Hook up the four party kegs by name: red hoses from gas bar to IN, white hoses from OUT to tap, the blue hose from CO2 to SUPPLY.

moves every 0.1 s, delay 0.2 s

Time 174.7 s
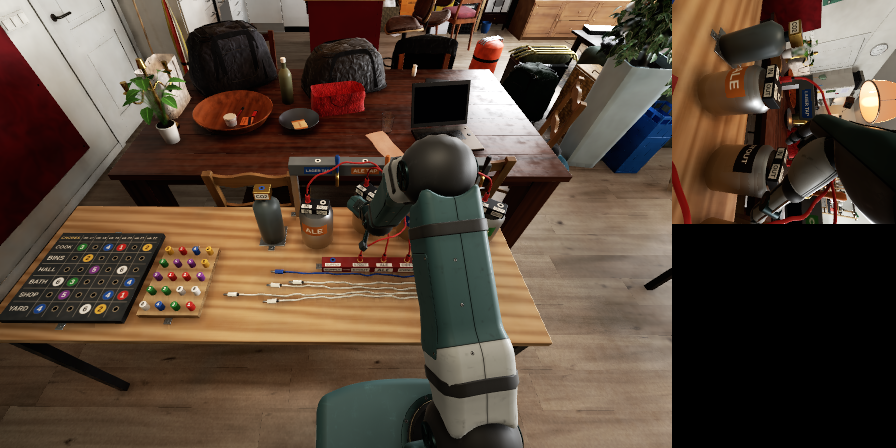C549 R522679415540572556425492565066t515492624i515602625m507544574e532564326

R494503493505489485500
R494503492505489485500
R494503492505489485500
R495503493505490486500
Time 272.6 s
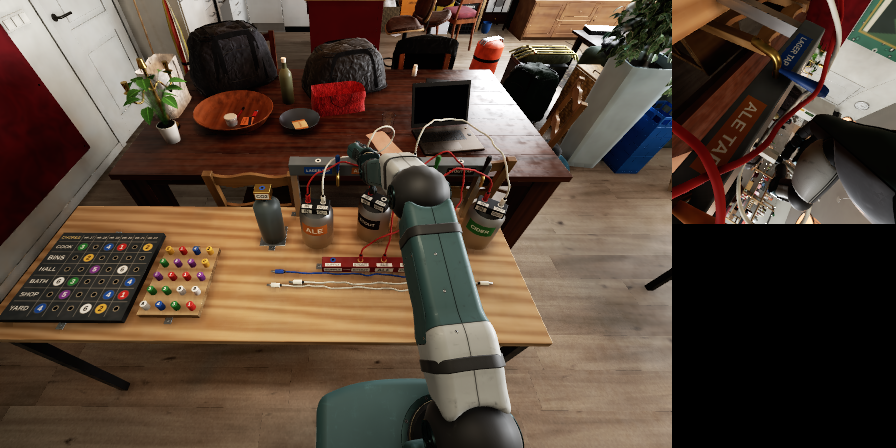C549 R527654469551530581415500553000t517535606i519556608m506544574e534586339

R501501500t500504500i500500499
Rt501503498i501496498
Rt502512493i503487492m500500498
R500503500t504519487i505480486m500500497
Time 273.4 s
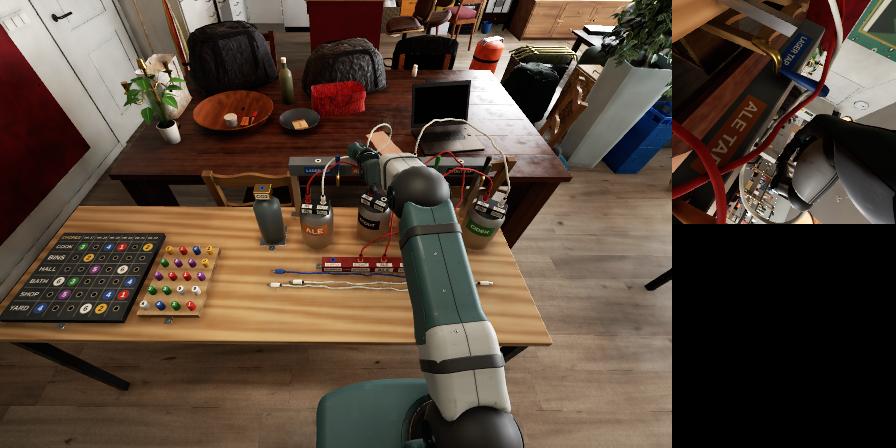C549 R527655469551530581415499553000t517538605i519553607m507544571e534587340

R502528501m500500497
R501525500m500500497
R500522498m500500497
R500516499m500500497
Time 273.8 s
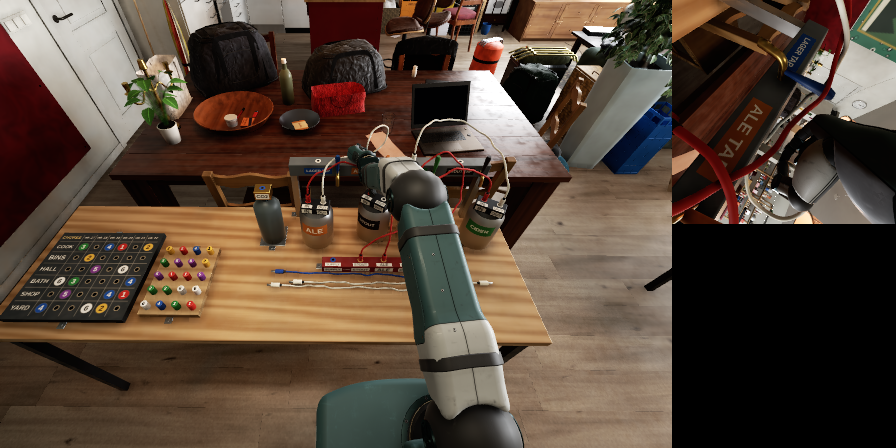C549 R527657471550529581415497553000t517538605i519554607m507544567e533590342

R501509500
R501508500m500501498
hold
hold
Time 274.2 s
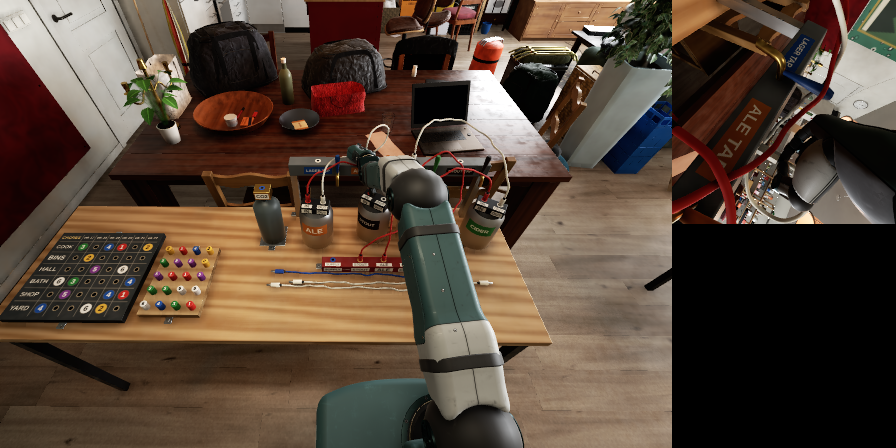C549 R527656469550530581415499553000t517538605i519554607m507544563e534588340

R501504500t504523484i505477483
R500499499t503514493i503487490m500499503
R497496493t501499499i500504498m500498507
R494494484500499500500t500490500i498513500m499500508
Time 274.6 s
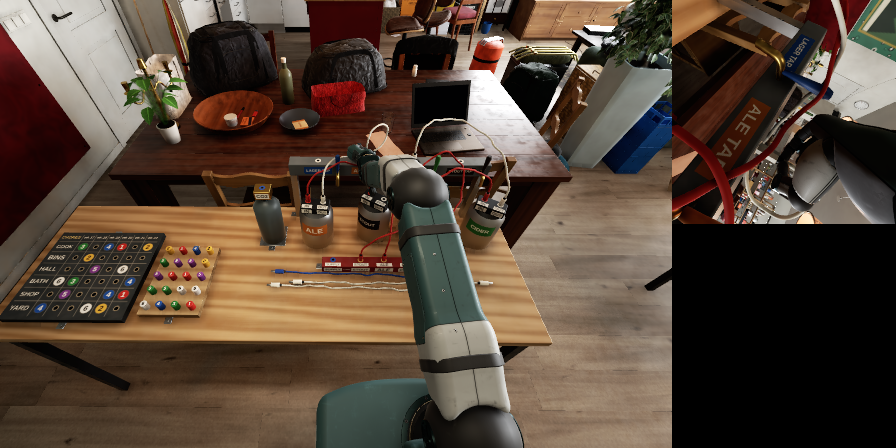C549 R527656469550531581415499553000t517538606i519554608m507544565e534587339

R493485469500499500500t501487501i498515500m499500506
R494476458500499500500t500489502m500500505
R498470453499499501500t500495501i499504500
R502470452498500502500t500499500m500500502
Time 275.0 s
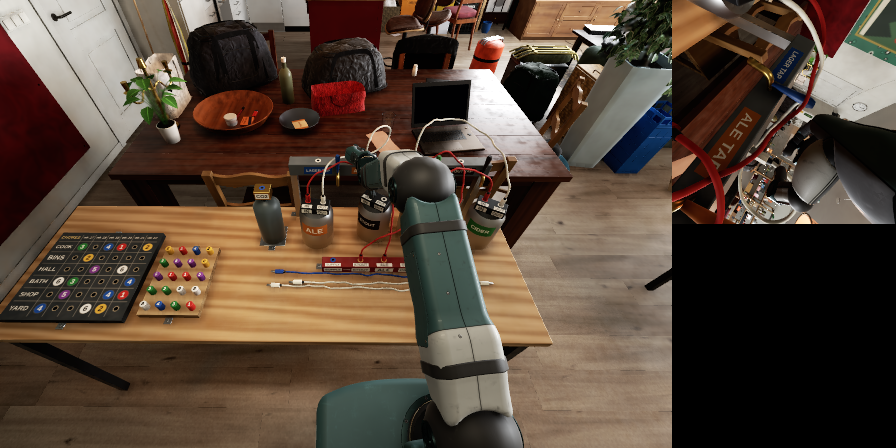C549 R524649455549531582414499551015t517526607i517569608m506543573e533574334

R504473449497500502500i500499500
R504479445496501503500
R505489443495501504500
R506496442495502505500
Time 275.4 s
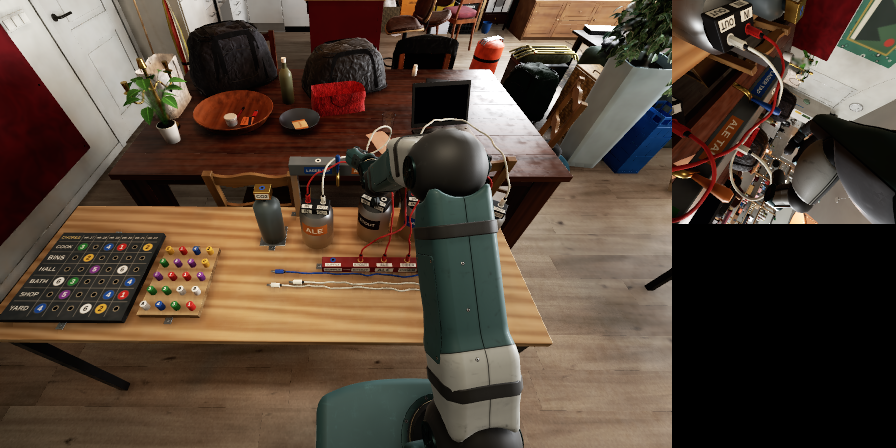C549 R525639434547536580414498552015t517526606i517568608m506543574e534555319

R507501442494502505500
R507503442494502506500
R507505442493503506500
R509507443493503506500
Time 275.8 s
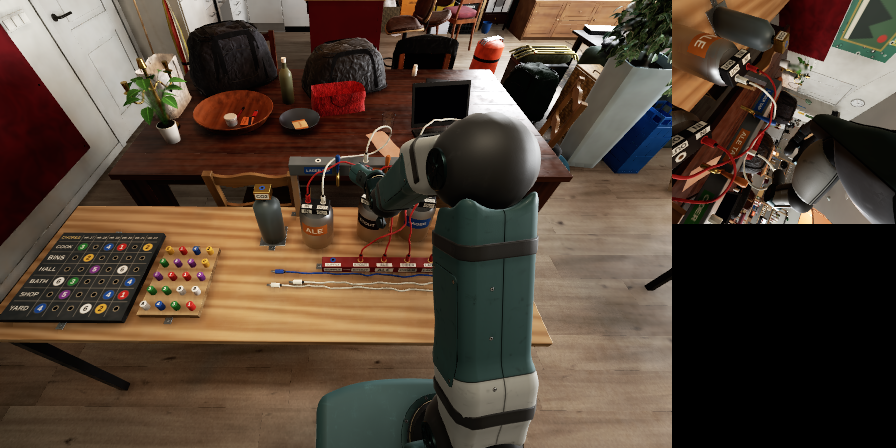C549 R526639412546545577416496553015t517526606i517568608m506543574e536544305

R515513447493505506500
R522519452493507506500
R531526462493510507500
R537532473493512507500
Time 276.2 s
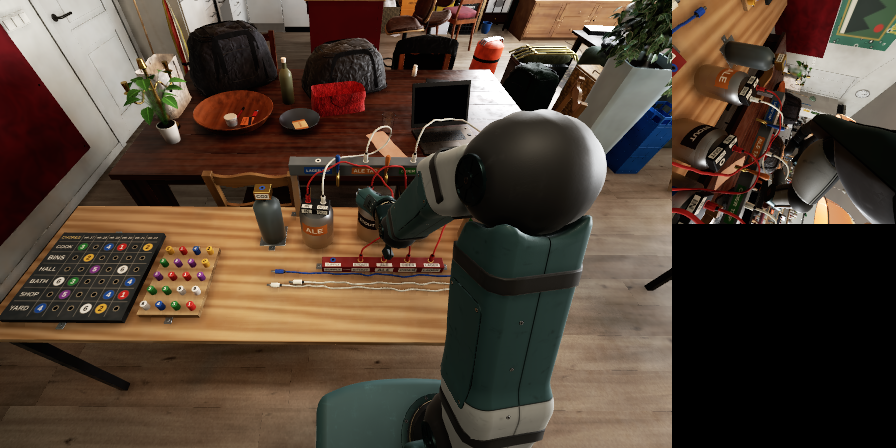C549 R532645390546556569419494559015t517526606i517568608m506543574e538538294

R542537484493513506500
R544538493494514505500
R545538497495514505500
R546538498496514505500
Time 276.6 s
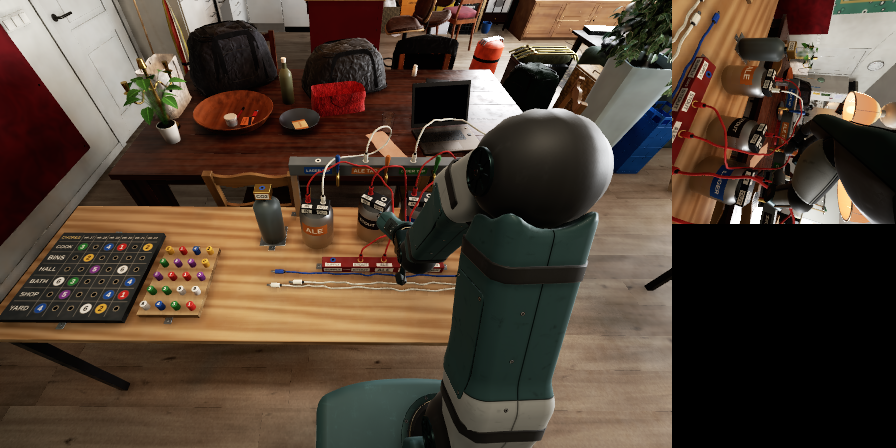C549 R548660381552566555432493573015t517526606i517568608m506543574e543542301

R546538498496514505500
R545539497496514505500
R545539497497514505500
R545538498497514506500
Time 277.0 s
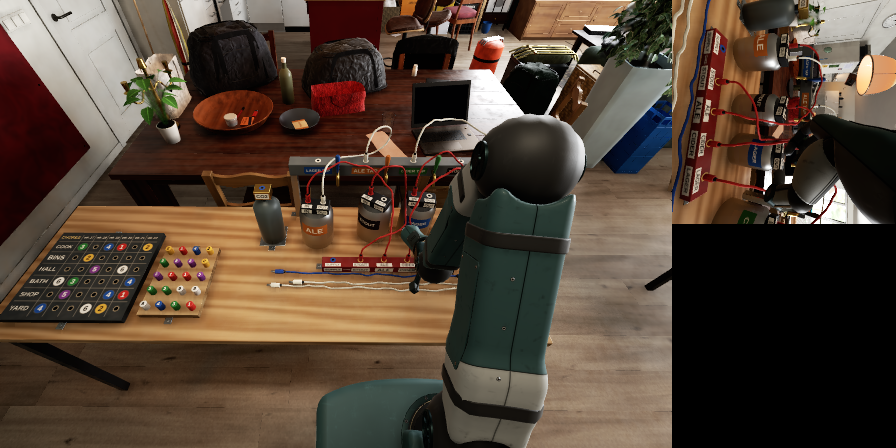C549 R566676380556573540448493585015t517526606i517568608m506543574e551551314

R546538498497514506500
R546538497497514506500
R546538497497514505500
R545538497497513505500
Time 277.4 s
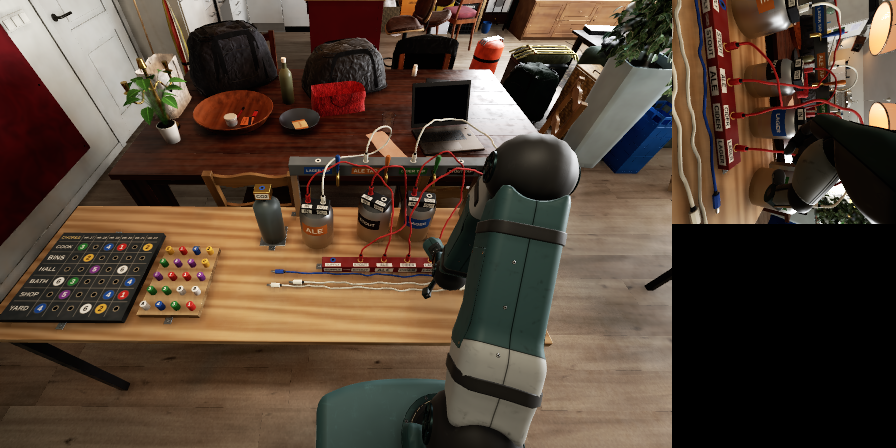C549 R585693378556579525467493594015t517526606i517568608m506543574e563564324

R544538497498513506500
R543538497498513506500
R537538498498511505500
R529538498499508503500
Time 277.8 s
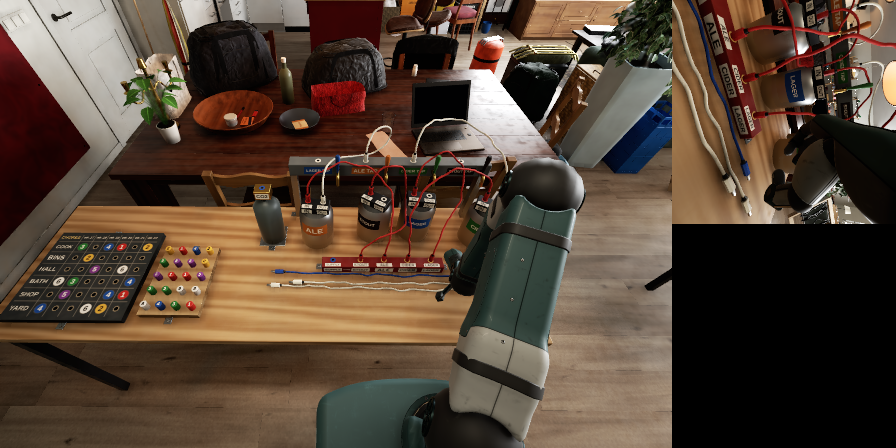C549 R603709377552584512486495599015t517526606i517568608m506543574e575577328

R519537499500505502500
R511534499500503501500
R505527499
R501520500
